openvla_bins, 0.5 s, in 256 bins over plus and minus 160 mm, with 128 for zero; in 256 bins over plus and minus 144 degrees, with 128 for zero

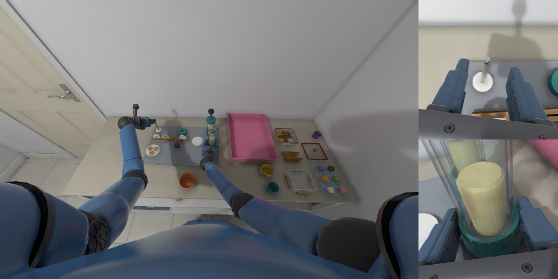R 17 17 974, 15 -55 82, 99 13 -10, 68. L -389 -127 922, 14 -22 97, 97 21 -10, 46. Base. Camera 834, 0 -58 -81

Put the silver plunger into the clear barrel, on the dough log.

128 128 128 128 128 128 158 125 128 129 128 128 125 125 128 128 128
